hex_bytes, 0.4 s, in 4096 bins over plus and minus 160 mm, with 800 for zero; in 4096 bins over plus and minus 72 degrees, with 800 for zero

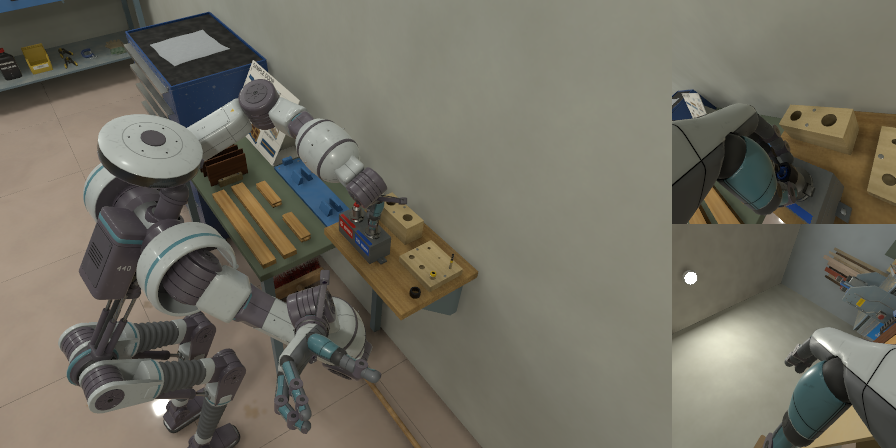R -6 766 407, 64 -16 -75, -77 -23 -60, 119, tips 21 -14 152, 30 130 154, 6 130 154. L 101 1083 1147, -1 100 0, -11 0 -99, 25, tips 22 -35 153, 34 -80 155, 9 -81 154. Camera 1217, -1 69 72, 100 1 0

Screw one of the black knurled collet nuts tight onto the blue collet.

8007FF8018008008000008008008008008008008008008008018058037F880BD41EB87FD8338088037EA8098057EA80D
